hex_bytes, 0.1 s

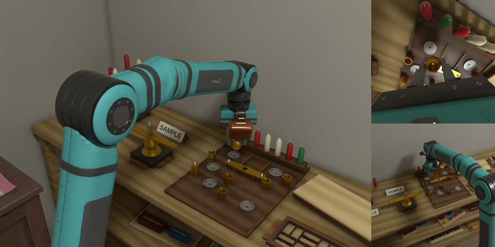R 152 696 1062, 0 100 0, 100 -1 -3, 37. Camera 782, -1 51 86, 100 2 0

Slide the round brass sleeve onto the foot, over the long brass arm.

8276DB7977F97FF7D0FFF
